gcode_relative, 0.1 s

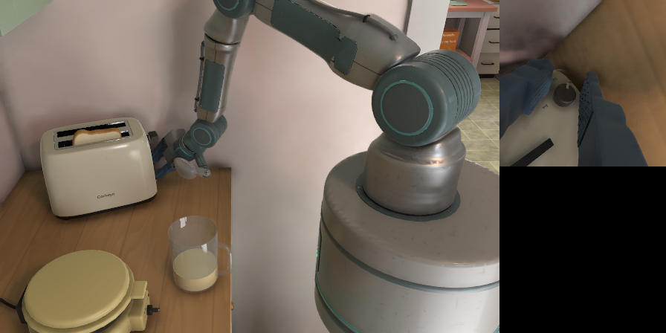R 704 -225 27, 69 -5 -72, -64 41 -65, 31. Camera 37 704 740, 33 -78 -53, -92 -39 0

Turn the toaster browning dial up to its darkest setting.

G91 G1 X0.3 Y-1.0 Z-0.7 A-3.0 B-2.7 C-0.1 S31.5
